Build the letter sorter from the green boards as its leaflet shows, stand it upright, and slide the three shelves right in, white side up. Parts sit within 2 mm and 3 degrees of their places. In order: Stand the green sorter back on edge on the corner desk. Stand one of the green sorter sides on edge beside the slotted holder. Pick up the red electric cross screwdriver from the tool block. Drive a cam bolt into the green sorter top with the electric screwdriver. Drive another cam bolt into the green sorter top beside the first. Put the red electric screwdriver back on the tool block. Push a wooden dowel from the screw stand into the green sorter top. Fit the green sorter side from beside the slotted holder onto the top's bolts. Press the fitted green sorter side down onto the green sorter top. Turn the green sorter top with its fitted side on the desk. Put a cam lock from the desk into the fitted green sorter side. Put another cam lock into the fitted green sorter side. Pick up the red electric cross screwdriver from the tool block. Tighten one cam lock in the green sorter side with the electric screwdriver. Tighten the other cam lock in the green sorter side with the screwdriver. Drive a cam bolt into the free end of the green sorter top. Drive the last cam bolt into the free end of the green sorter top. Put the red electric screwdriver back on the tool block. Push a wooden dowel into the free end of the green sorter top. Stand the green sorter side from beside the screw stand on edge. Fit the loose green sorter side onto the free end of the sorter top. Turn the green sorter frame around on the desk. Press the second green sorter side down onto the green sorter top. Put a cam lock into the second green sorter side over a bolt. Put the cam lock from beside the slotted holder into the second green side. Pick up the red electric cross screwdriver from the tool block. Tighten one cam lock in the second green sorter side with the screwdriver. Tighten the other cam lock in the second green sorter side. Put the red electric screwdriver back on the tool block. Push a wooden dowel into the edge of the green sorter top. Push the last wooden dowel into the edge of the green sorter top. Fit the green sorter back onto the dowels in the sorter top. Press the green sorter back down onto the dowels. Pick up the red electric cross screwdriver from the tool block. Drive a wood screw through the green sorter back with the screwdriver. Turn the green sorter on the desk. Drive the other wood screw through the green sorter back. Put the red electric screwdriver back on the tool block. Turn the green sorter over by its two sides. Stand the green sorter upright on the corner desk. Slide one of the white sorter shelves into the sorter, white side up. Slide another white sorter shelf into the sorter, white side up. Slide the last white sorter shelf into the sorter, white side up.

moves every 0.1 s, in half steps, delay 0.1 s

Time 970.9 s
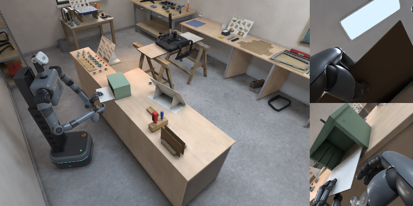C542 R352855632454513588588517544036t517521624i526573625m506573624r485573621e288826520 L346858678589489545503598518000t517460623i524447625m506448624r487450620e253824696

hold
L502500502
hold
L502500500500498500500
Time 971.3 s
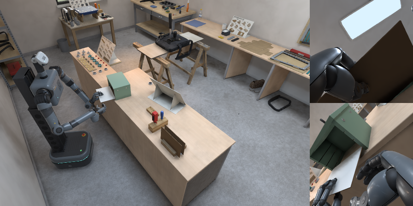C542 R352855632454513588588517544036t517521624i526573625m506573624r485573621e288826520 L347858679589489545503598517000t518460623i524447625m506448624r487450620e254824695

L502500500
L502500500502498500500
hold
L502500502
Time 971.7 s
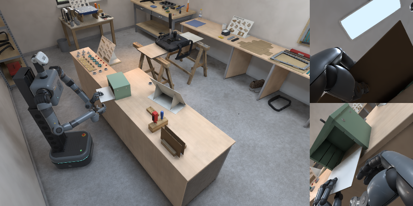C542 R352855632454513588588517544036t517521624i526573625m506573624r485573621e288826520 L347858679588489545503598518000t518460623i524447625m506448624r487450620e254825695

hold
Lt506460476i497532480r500503499
L502500500
hold
hold
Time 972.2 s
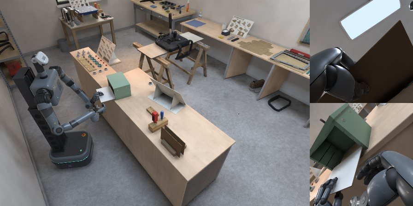C542 R352855632454513588588517544036t517521624i526573625m506573624r485573621e288826520 L348858679588489545503598518000t517460623i524447625m506448624r487450620e255825695

L500498500
hold
hold
L506500500500498500500
L514500500500496498500
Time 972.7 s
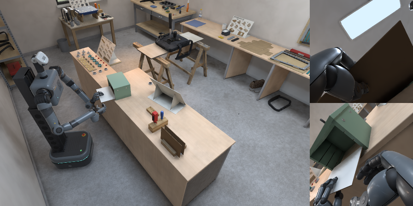C542 R352855632454513588588517544036t517521624i526573625m506573624r485573621e288826520 L348858679588489546503598518000t517460623i524447625m506448624r487450620e255825695

L518500502
L518500506
L516498508
L514498508
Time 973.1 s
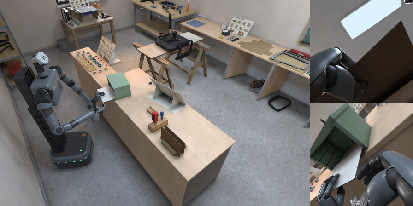C542 R352855632454513588588517544036t517521624i526573625m506573624r485573621e288826520 L352858680587488547503598518000t517460623i524447625m506448624r487450620e258825693

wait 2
L500500500
hold
L502498500
L512498506
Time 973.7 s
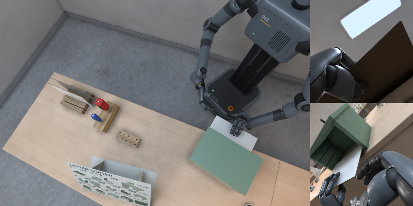C570 R567767341583513445444517419036t517521624i526573625m506573624r485573621e570738471 L590769298446489417506598483000t517460623i524447625m506448624r487450620e679737333

L485498478
L481500473
L483500477500502500500
L491498488
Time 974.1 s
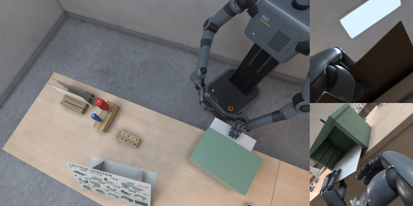C570 R567767341583513445444517419036t517521624i526573625m506573624r485573621e570738471 L587769294446488417506598483000t517460623i524447625m506448624r487450620e676737332

L497498496500500500500
hold
hold
Lt505468484i498525486m500511494
L502500501t501489496i499509496m500504498r500501500
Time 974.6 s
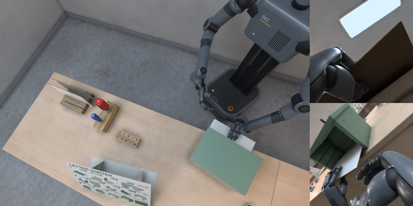C570 R567767341583513445444517419036t517521624i526573625m506573624r485573621e570738471 L586769292445488417505598483000t517460623i524447625m506448624r487450620e675736331

Lt500501500i500499500m500499500r500499500
Lt500501500i500499500m500499500
Lt500501500i500498500m500498500r500498500
Lt500501500i500498500m500498500r500497500
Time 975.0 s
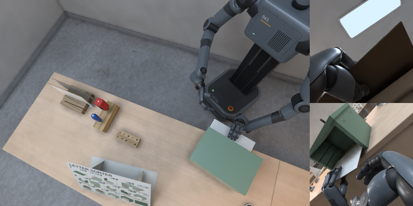C570 R567767341583513445444517419036t517521624i526573625m506573624r485573621e570738471 L586769293445488417506598483001t517463624i524444625m506446625r487449620e675736331

Lt500504500i501495500m500494500r499492500
Lt500508500i501493500m500491500r499490500
Lt500508500
Lt500504500r500495500
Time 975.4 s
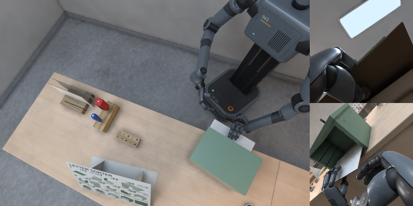C570 R567767341583513445444517419036t517521624i526573625m506573624r485573621e570738471 L586769293445488417505598483015t517470624i525438625m506438625r486439621e675736331

Lt499500500
Lt500498500
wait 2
L501500503
L508500511
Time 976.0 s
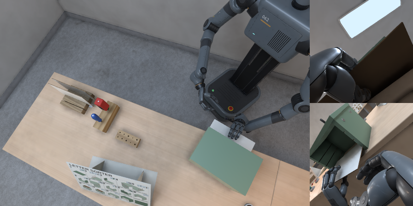C570 R567767341583513445444517419036t517521624i526573625m506573624r485573621e570738471 L586769293445488417505598483016t517470624i525437625m506437625r486437620e675736331

L515500522
L523500533
L528498541
L528500543
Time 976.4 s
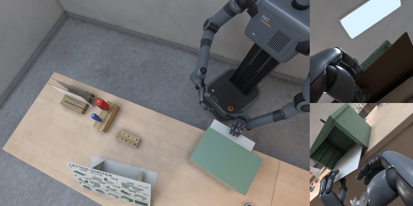C570 R567767341583513445444517419036t517521624i526573625m506573624r485573621e570738471 L590769298445489417506598483016t517469624i525437625m506437625r486437620e678737332

L528500541
L523500533
L517500523
L508500511
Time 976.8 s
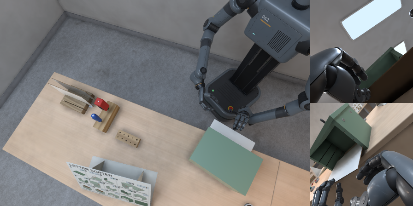C570 R567767341583513445444517419036t517521624i526573625m506573624r485573621e570738471 L596769307445489417506598483016t517469624i525437625m506437625r486437620e685737335

hold
hold
L498496499511500497500t500497500i500504500m500503500r500502500
L497492501520500493500t500495500i499506500m500506500r500504500
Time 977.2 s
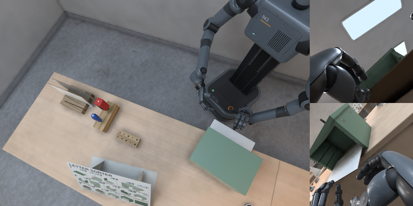C570 R567767341583513445444517419036t517521624i526573625m506573624r485573621e570738471 L596769307445490417506598484016t517469624i525437625m506437625r486437620e685737335

L498490499525498491500t500495500i499506500
L498490499531498490500t500495500i499507500m500506500r500504500
L497490498532500488500t500495500i499507500m500506500r500504500
L497490498532500488500t500495500m500506500r500504500
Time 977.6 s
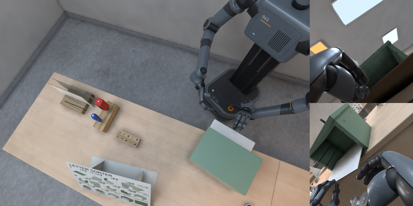C570 R567767341583513445444517419036t517521624i526573625m506573624r485573621e570738471 L595768307446512417513599505003t517463624i524444625m506444625r486441621e692734334

L497490498532498488500t500495500i500503499r500504500
L497490498531500490500t500495498i500505498m500502499r500505500
L498490499525500491500t502482493i499511495m500506497
L498492499520500493500t501488495i499508497m500504498
